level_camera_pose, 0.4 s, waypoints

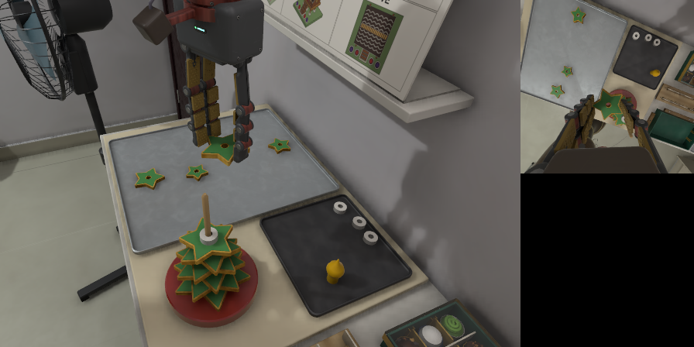R -40 274 390, 0 100 1, 75 0 -66, 53. Camera 497, 3 65 76, 100 -4 0
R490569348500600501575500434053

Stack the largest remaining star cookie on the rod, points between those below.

R488564333499600500578501438050
